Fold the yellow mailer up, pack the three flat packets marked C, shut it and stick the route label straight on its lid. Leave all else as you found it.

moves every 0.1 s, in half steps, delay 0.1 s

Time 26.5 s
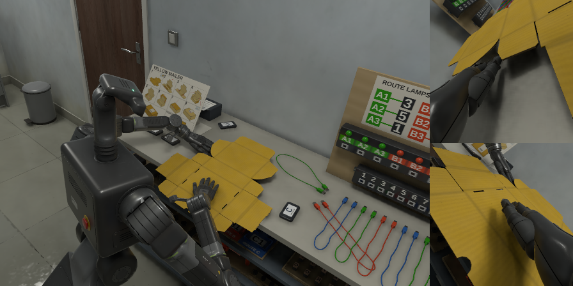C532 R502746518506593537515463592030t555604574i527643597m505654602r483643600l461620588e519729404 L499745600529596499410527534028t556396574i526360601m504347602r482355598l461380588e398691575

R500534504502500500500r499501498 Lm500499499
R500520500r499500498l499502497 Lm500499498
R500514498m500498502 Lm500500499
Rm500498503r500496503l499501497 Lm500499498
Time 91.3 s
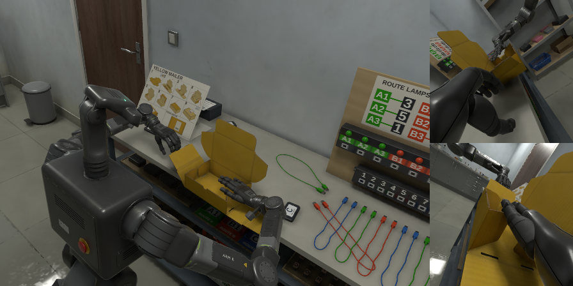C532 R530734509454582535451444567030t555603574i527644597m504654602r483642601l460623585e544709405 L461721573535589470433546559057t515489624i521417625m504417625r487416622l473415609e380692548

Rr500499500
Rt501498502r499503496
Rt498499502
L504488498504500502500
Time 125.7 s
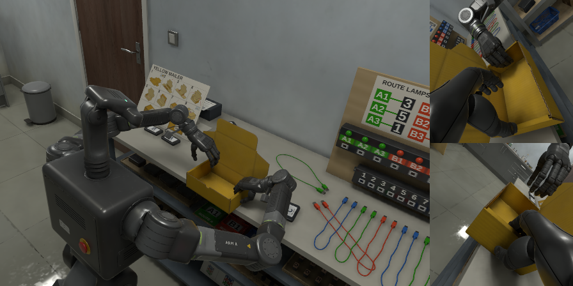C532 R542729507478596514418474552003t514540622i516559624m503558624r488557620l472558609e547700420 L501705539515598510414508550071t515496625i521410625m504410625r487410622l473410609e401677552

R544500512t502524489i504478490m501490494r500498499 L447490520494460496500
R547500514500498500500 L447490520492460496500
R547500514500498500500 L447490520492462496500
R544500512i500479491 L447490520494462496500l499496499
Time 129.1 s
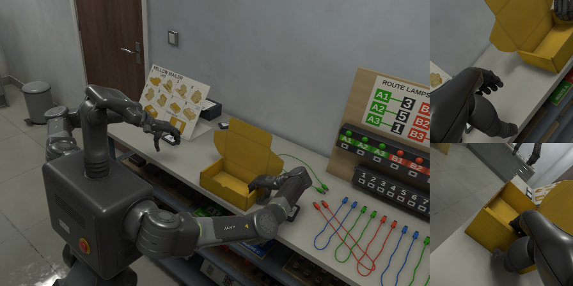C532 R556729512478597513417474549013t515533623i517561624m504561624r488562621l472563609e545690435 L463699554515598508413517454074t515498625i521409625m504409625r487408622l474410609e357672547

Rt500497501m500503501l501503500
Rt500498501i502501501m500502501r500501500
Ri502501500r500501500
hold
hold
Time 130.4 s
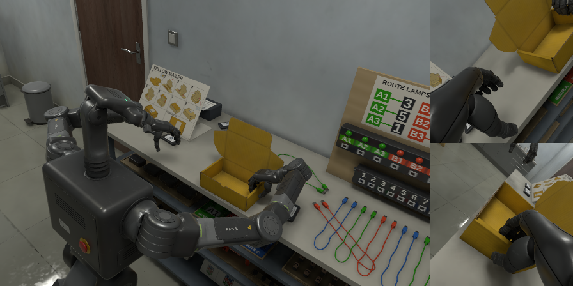C532 R557718512487599509419484557018t515530624i521564625m504564625r488564621l473567609e548686431 L463699554515598508413517454074t515498625i521409625m504409625r487408622l474410609e357672547

R514456507492510488500t501504499i500499499r500498500l500497500
R522474509494508490500t501514496i500493498m500496499
R516488505496504494500t500501500i500501500m500499500
R506494500t501508498i500496500m500497499
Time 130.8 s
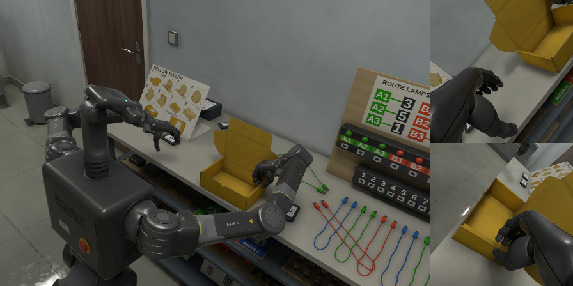C532 R560712513494600504422492562006t516540622i521560624m504561625r488562621l473564609e549681433 L463699555515598508413517454074t515498625i521409625m504409625r487408622l474410609e357672547

Rt499492502i500502501m500501500
Rt500501500i499500500m500499500
Rt499493502i500501501m500501501
R500506498
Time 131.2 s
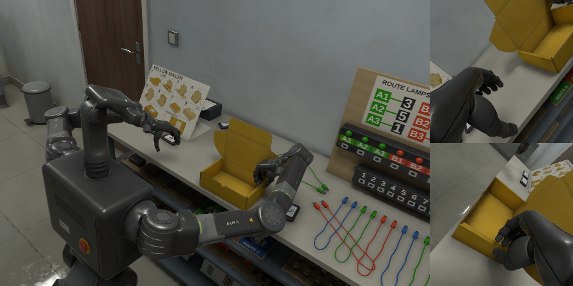C532 R560712513494600504422493562009t515537623i521561625m504561625r488562621l473564609e549680433 L463699554515598508413517454074t515498625i521409625m504409625r487408622l474410609e357672547

R498518498m500501500
R498524498
R498522498
R500522498
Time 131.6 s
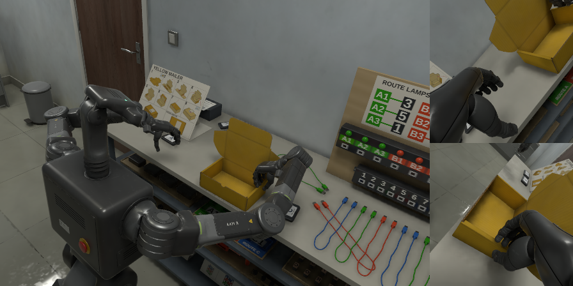C532 R560714513494600505422492562013t515532624i521561625m504560624r488562621l473564609e548682433 L463699554515598508413518454074t515498625i521409625m504409625r487408622l474410609e357672547

R502530498i500501500m500502501
R504532496i500502501m500503502
R504532496i500503501m500504503
R506516492t500499500i500505502m500506504r500501500l500501500 L484498507500492502500
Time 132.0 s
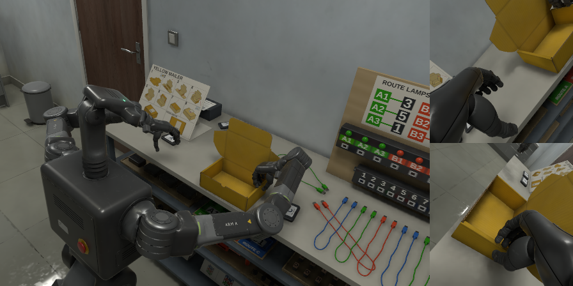C532 R560715514494600506422491561011t515532624i521559624m504558623r488562621l473564609e548683433 L462699554516598508413518454074t515498625i521409625m504409625r487408622l474410609e357672547

R508494488i500506502m500507504 L449496518498476502500
R511468474t500494500i500512501m500513504r500506500l500506500 L417492529496464502500
R512444454m500512502l500506500 L405490530494462502500
R516434441i500503500m500504500l500504500 L401490528494460502500
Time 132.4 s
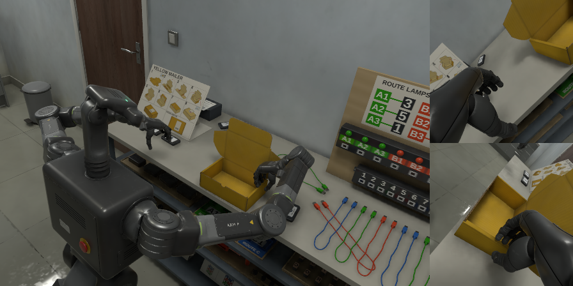C532 R562712511494600504422493562024t515529624i521568626m504569627r488566621l473568609e549682432 L451698559513599509422516439074t515498625i521409625m504409625r487408622l474410609e350671543

R520450445t500494500i500503500m500502499r500505500l500506500 L403490528496460504500
R523472463m500500499 L405492530496460504500
R521488477t501493500i500505500m500503499r500506500l500506500e508484492 L407494532494462504500
R521494483t501496500i500502500r500503500l500503500 L405494534494460504500
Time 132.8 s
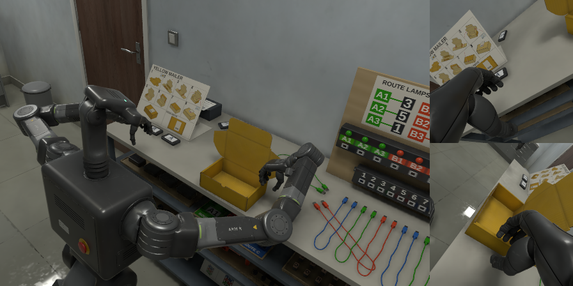C532 R565703501494600505422493562034t514522624i521572626m504572626r488572621l472574609e552679425 L431697565509599508442512419074t515498625i521409625m504409625r487408622l474410609e336666534

R521494483t500495500i500505500m500505500r500505500l500505500 L405492532494460502500
R521496483 L403492530494460502500t500499500i500501500m500501500
R521496483t500495500i500505500m500505500r500505500l500505500 L405492530494462504500t500495500i500504500m500502500
R521496483 L405492530496462504500t500500499i499500500m499500500
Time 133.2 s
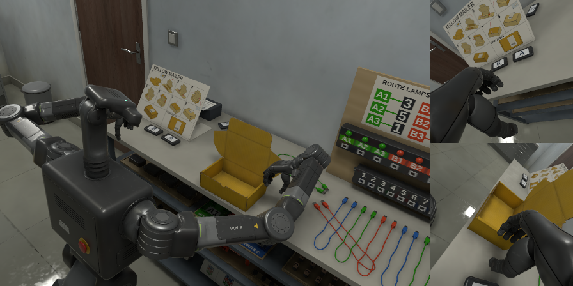C532 R570702498494600505422493562046t515516624i521578626m504578626r488578621l472581610e553676424 L409696572505600505470506405071t515496625i521410625m504410625r487408622l474410609e324660521

R521496485t500494500i500505500m500505500r500505500l500505500 L405492532496460504500t500501500i500499500m500499500e477492465
R519496485t500496500i500503500l500503500 L405492532496460502500t500502500m500499500l499497499
R519496485t500495500i500505500m500505500r500505500l501503500 L407492532494462502500
R518496487l500503500 L405492532494460504500
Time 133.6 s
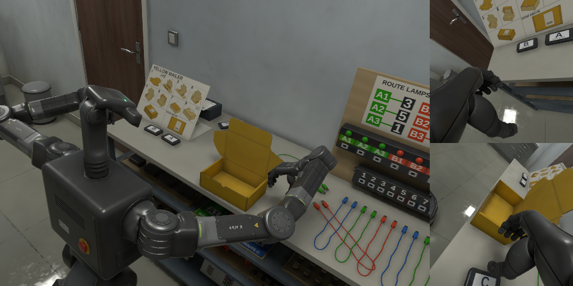C532 R574702496494600505422493562056t515511624i521582626m504583626r488583621l472585610e553675424 L392695578502600503494503400073t515497625i521409625m504409625r487408622l473410609e320659515

R510496492 L405492532494460504500
L425494523496468504500
Rt500499500 L462496509
hold
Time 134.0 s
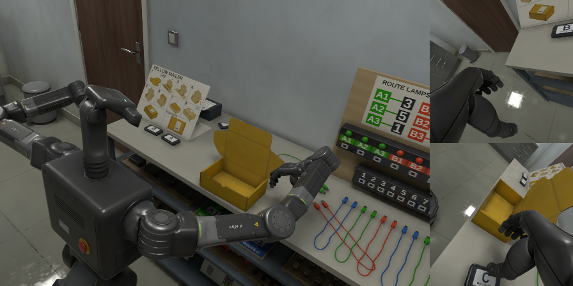C532 R576701495494600505422493562061t515509624i521585626m504585626r488585621l472588609e553674424 L375694584500600500518500402073t515497625i521409625m504409625r487408622l473409608e318657511

L502498498
hold
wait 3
R502500498
hold
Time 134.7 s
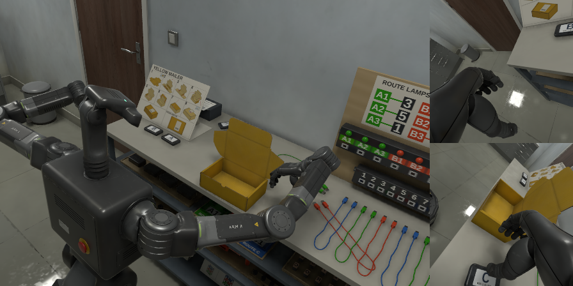C532 R576702495494600504422493562062t515508624i521585626m504585626r488585621l472588610e553674424 L374694584499600500518500402073t515497625i521409625m504409625r487408622l473409608e318657510

hold
hold
B502500497
B507499488
B514499476
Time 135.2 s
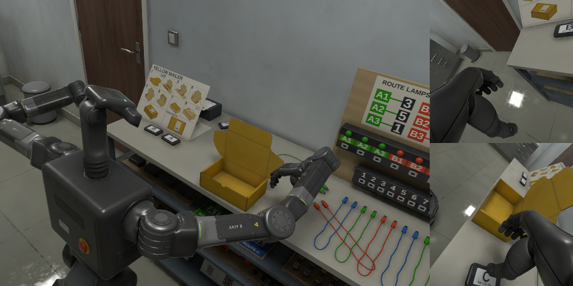C532 R577701493495600505422493563062t515508624i521585626m504585626r488586621l472588610e554674423 L377693585500600500517500401073t515497625i521409625m504409625r487408622l473409608e319657513

B521498463
B528497451
B534495441
B538494434
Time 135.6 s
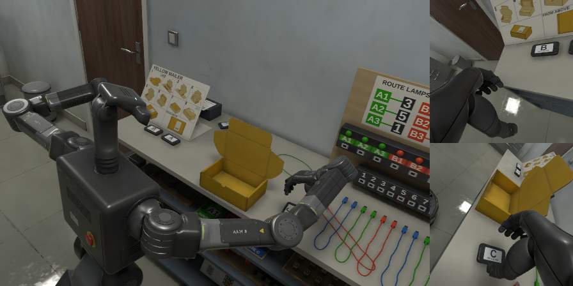C532 R593702480495600505432493573062t515508624i521585626m504585626r488586621l472588610e560674414 L406694598500600500504500400073t515497625i521409625m504409625r487408622l473409608e340657534

B542494426
B544494423
B546493420
B545493422
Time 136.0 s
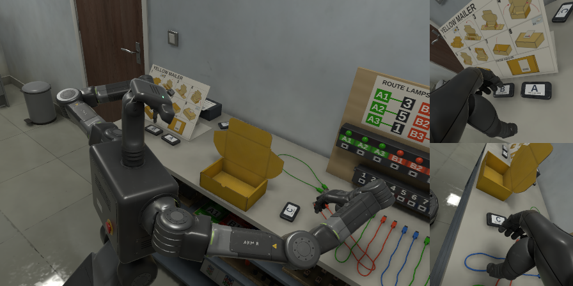C532 R614702454496600506449493586062t515508624i521585626m504585626r488586621l472588610e567674397 L458694611500600500481500402073t515497625i521409625m504409625r487408622l473409608e379657563

B543493424
B539494431
B536495438
B531496447
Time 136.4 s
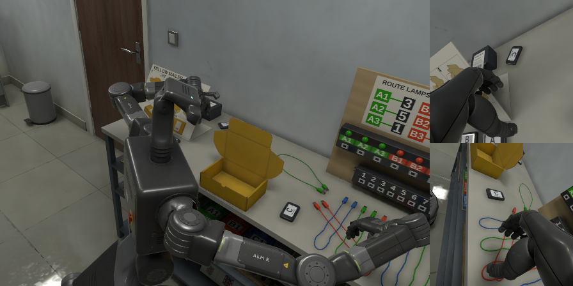C532 R629702426498600507468493594062t515508624i521585626m504585626r488586621l472588610e570674379 L509694611499600500461500408073t515497625i521409625m504409625r487408622l473409608e421657581

B524497458
B517498470
B509499483
hold
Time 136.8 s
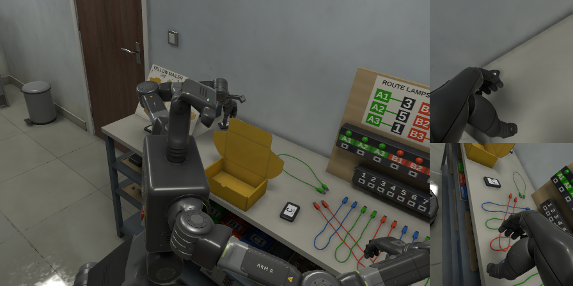C532 R633702412498600507477493597062t515508624i521585626m504585626r488586621l472588610e571674371 L532694608499600500453500412073t515497625i521409625m504409625r487408622l473409608e440657586

hold
hold
hold
hold
